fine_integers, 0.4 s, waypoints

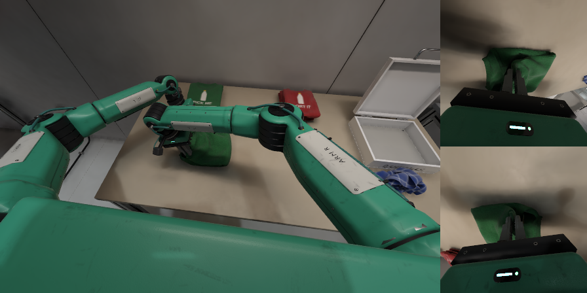R 491 199 878, 1 -32 -95, -6 95 -32, 7. L 632 212 879, -15 -40 -90, 9 -91 39, 6. Base. Head 8 55. Camera 128 13 1475, 56 8 -82, 14 -99 0
49064,19861,87756,920,-30955,5039,726,63241,21163,87944,27174,864,-2296,602,0,0,0,1387,9601

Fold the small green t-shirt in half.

49057,20541,84794,878,-30989,5335,801,63185,21753,85010,26818,824,-2383,736,-1,-1,-1,1384,9595
